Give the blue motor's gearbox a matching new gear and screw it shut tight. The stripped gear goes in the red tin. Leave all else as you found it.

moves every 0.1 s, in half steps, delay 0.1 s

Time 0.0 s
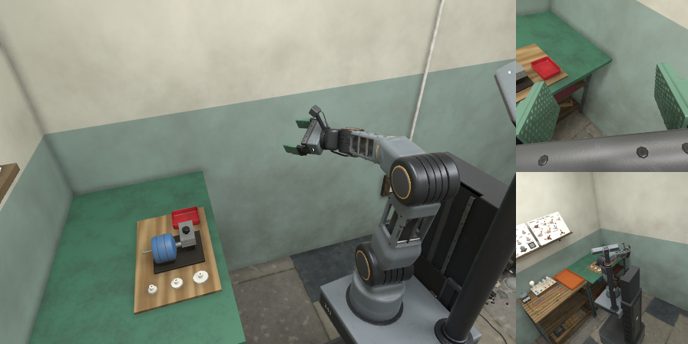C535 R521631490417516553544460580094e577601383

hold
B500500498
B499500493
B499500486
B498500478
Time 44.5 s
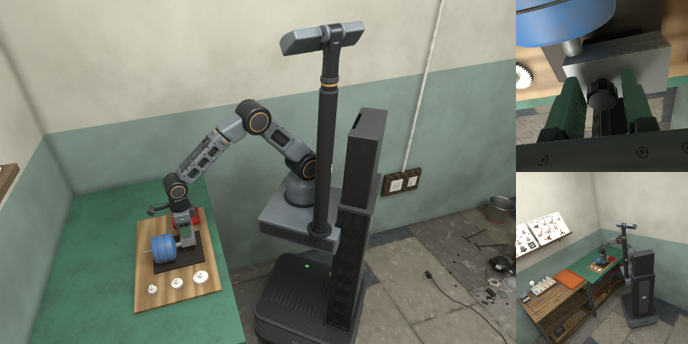C535 R425711466500600500480500598036e490617499

R500500500500584500500
R500500500499602499500
R500500500499610499500
R500498500500614500500
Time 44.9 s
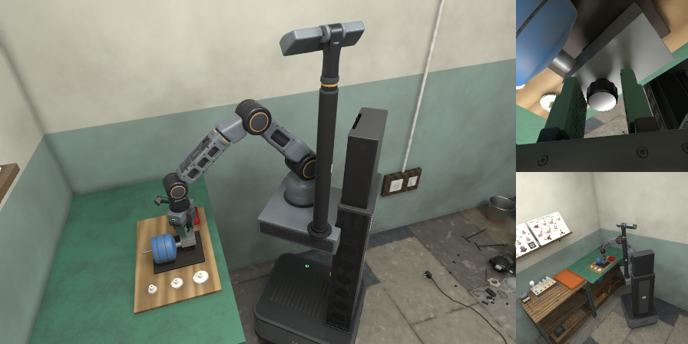C535 R425711466500600500548500588036e490617499

R500498500500614500500
R500500500500612500500
R500500503500612500500
R500500503500612500500
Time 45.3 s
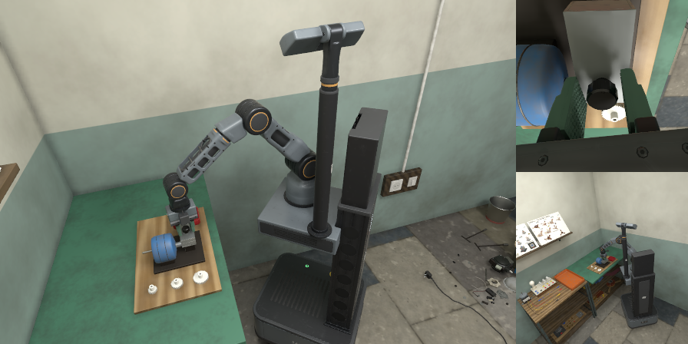C535 R425711466500600500597500524036e490617499

R500500500500614500500
R500500500499614499500
R500500500499614499500
R500498500500612500500
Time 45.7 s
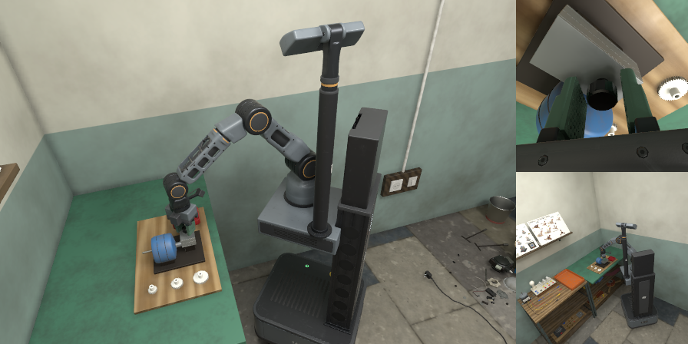C535 R425711466500600500583500444036e490617499

R500498500500612500500
R500500500500614500500
R500500500499614499500
R500500500499612499500
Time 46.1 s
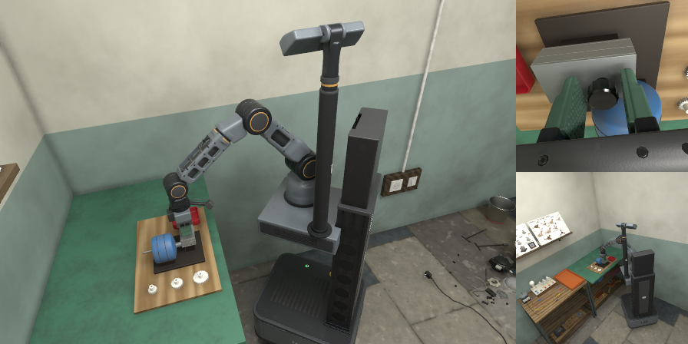C535 R425710466500600500514500401036e490617499

R500498500500612500500
R500500500500612500500
R500500500500614500500
R500500500499612499500
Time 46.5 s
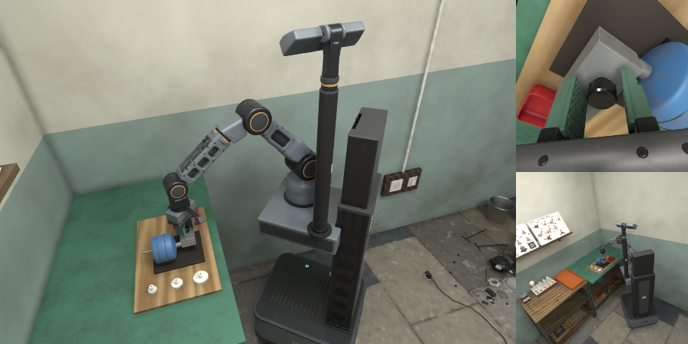C535 R425710466500600500445500416036e490617499

R500498500500612500500
R500498500500614500500
R500500500500612500500
R501500501500612500500
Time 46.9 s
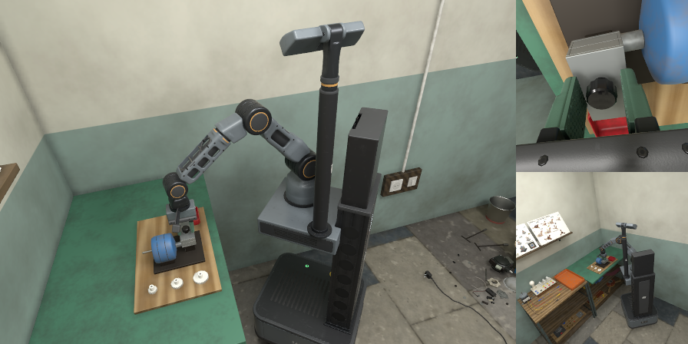C535 R425710466500600500400500495036e490617499

R501500501500612500500
R500498500500610500500
R500500500500596500500
R500500500500574500500
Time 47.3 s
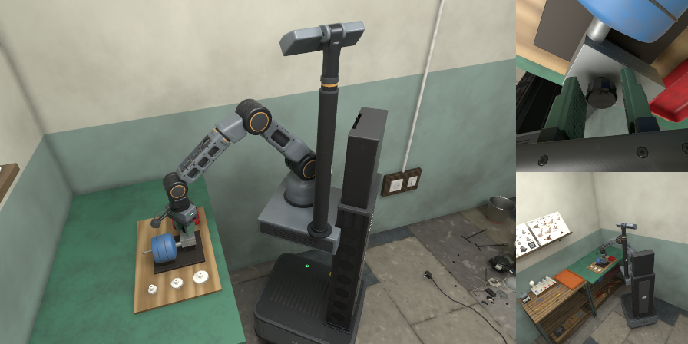C535 R425710466500600500420500561036e490617499

R500500500499540501500
R500500500499514501500
hold
hold
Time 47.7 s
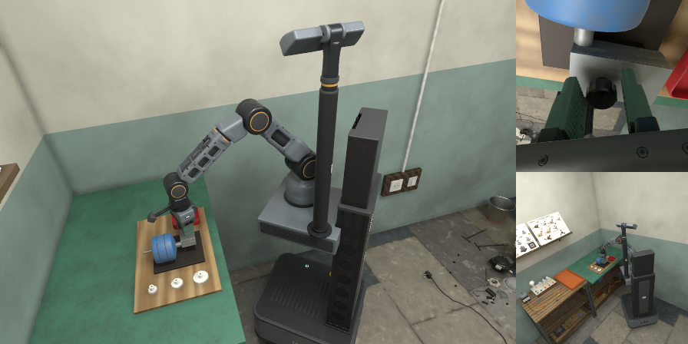C535 R425710466500600500439500579036e490617499

R500498500500500500464
hold
R500500500
hold
hold
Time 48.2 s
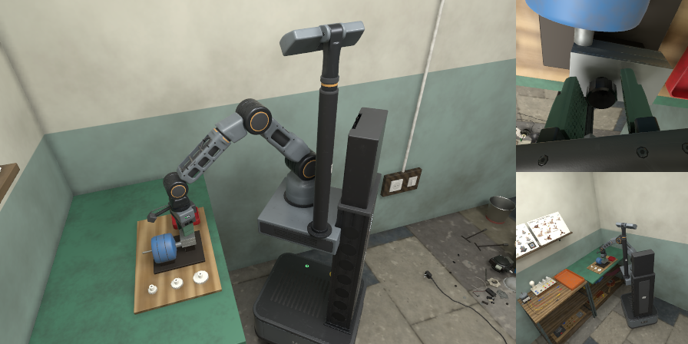C535 R425710466500600500439500579032e490617499

hold
hold
hold
R500500500500496500500
R500500500500472500500
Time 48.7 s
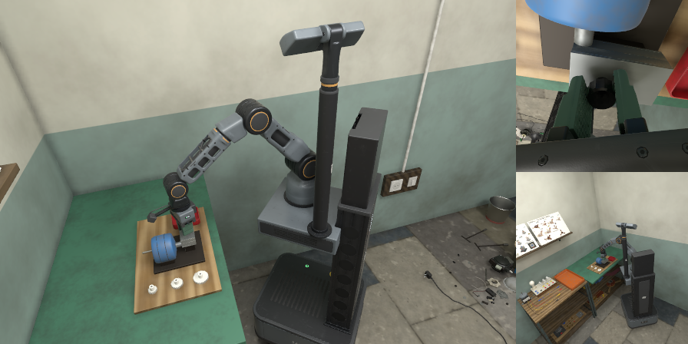C535 R425710466500600500439500579025e490617499

R500498500500446500500
R500498500500420500500
R500498500500400500500
R500498500500392500500
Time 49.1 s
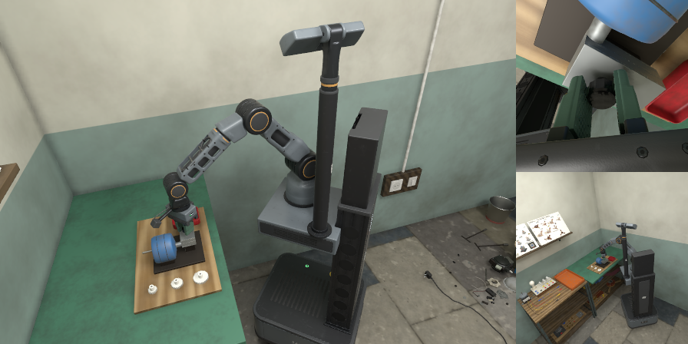C535 R425710466500600500406500535025e490617499

R500498500501390501500
R500496500501390501500
R500496500501390501500
R500496500500390500500
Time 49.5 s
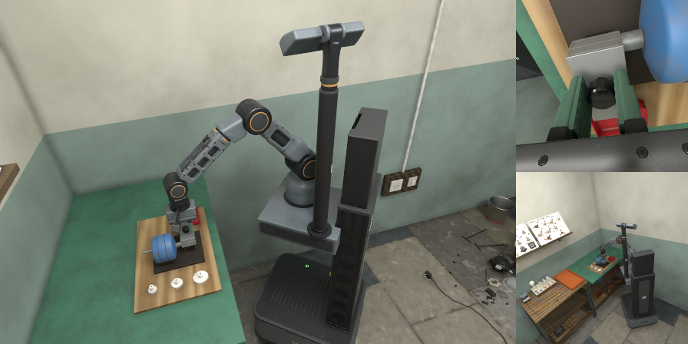C535 R425710466500600500406500466025e490617499

R500496500500390500500
R500496500501390501500
R501498501501392501500
R500500500500408500500
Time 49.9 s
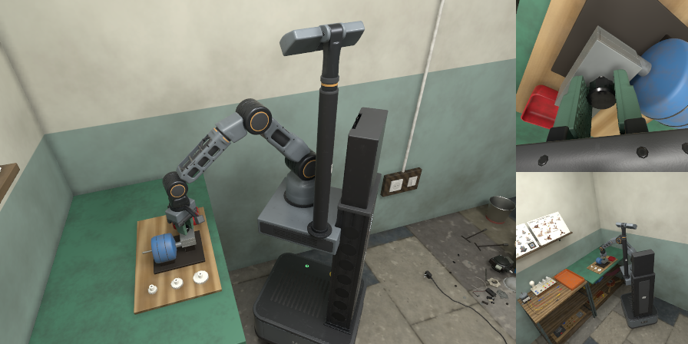C535 R425710466500600500469500405025e491617499

R500500500500430500500
R500500503500460500500
hold
hold
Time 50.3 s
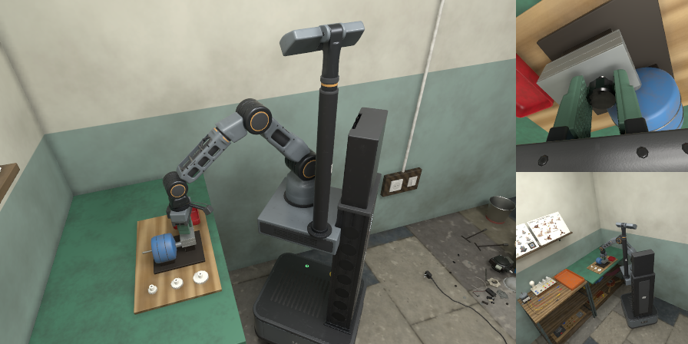C535 R425709466500600500502500400025e491617499

R500500500
R500496500
R500480500
R506462497
R528456479500504500500
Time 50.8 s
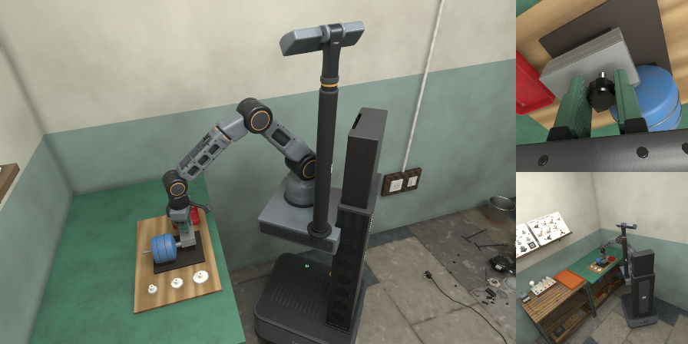C535 R425706466500600500501500400025e492615500

R555464459500510500500
R576482443500512500500
R582502437499514499500
R569536447499512499500
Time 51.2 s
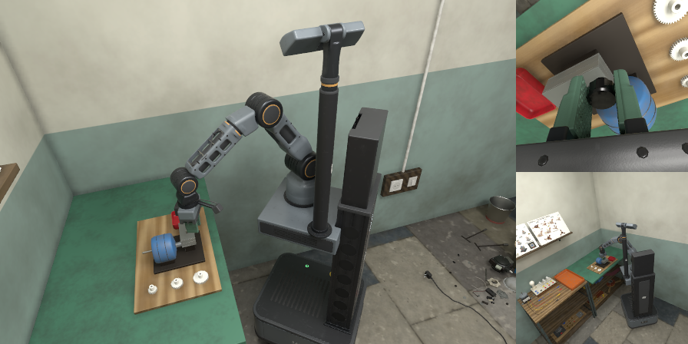C535 R439701455499600500493500400025e501611498

R553566462500508500500
R529588478500504500500
R510594493
R500592500499502499500
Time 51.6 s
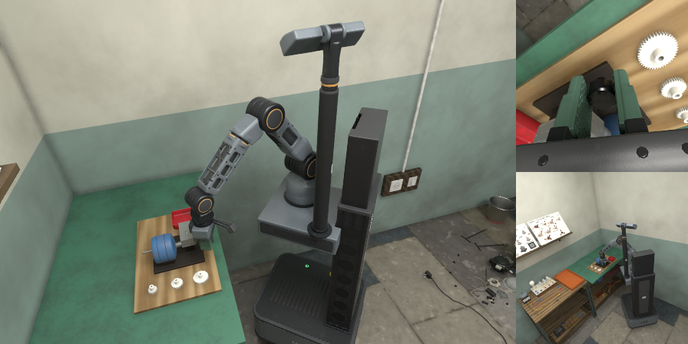C535 R447716449500600500489500401025e500613493

R499580501
R499558501500500500500
R500536500
R500518500
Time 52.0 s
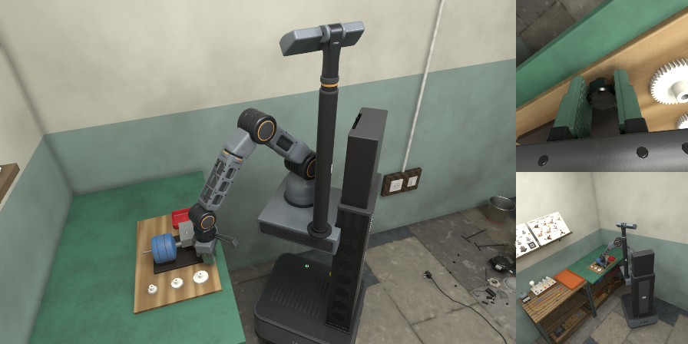C535 R446731450500600500488500401025e493621487

hold
hold
R500504500500500500531
R500502500
hold
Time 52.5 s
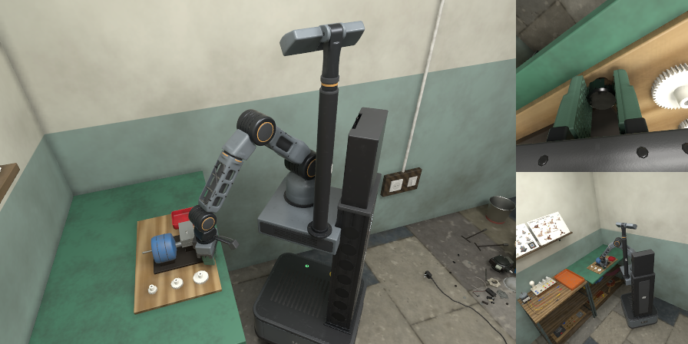C535 R446732449500600500488500401025e493621487

hold
hold
hold
hold
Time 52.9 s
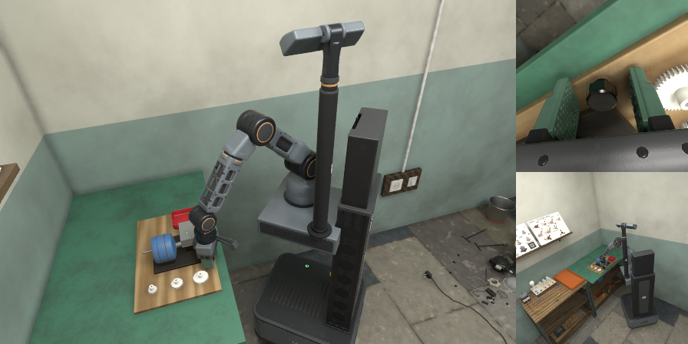C535 R446732449500600500489500401056e493621487

hold
R500488500
R501470501
R501444501500504497500
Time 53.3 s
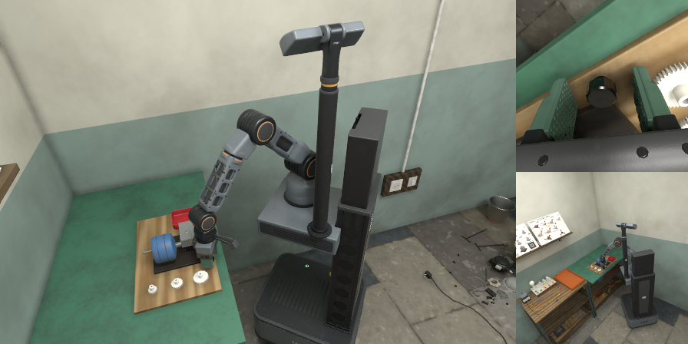C535 R446729449500600500489500401056e494620488

R501418501500512492500
R500402503497520486500
R499402504495526482500
R493418507495528479500
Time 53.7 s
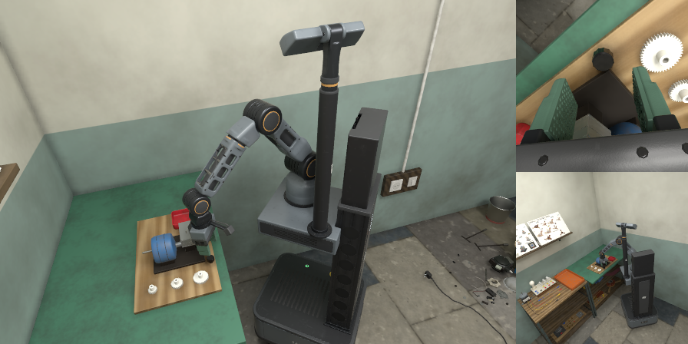C535 R447710450509600497475500403056e499614494

R488444510495532479500
R485470516492532479500
R481488518489532479500
R476498519488532481500
